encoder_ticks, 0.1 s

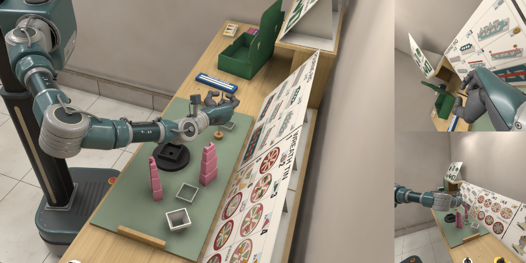R joints 82 61 -106 92 40 23 137, 620 -124 200, 7 100 -1, 99 -7 -15, 8, tips 17 30 106, 18 63 107, 6 44 74, -10 40 66, -22 39 60. Torso joints 659. Base. Camera 543 -1042 891, 0 73 -68, 100 3 3
2983,2739,844,3099,2502,2307,3610,8,17,30,106,18,63,107,6,44,74,-10,40,66,-22,39,60,659,0,0,2048

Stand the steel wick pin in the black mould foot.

2981,2738,847,3101,2504,2303,3607,8,17,30,106,18,63,107,6,44,74,-10,40,65,-22,39,60,659,0,0,2048
